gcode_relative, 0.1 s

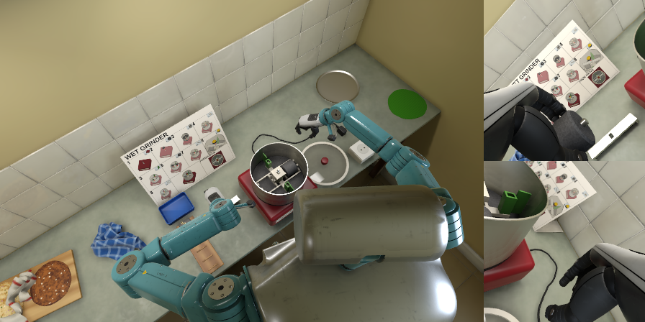R 550 -233 191, 0 0 -100, 71 70 0, 20, tips 15 23 124, 15 71 126, 6 43 75. L 360 199 271, 0 1 -100, -97 -26 0, 49, tips 16 -13 124, 21 -77 126, 4 -77 126. Base. Camera -6 176 1289, 44 -10 -89, -34 -94 -7

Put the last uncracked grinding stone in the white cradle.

T2 G91 G1 X5.9 Y-19.3 Z9.0 A0.0 B0.0 C0.0 S34.6
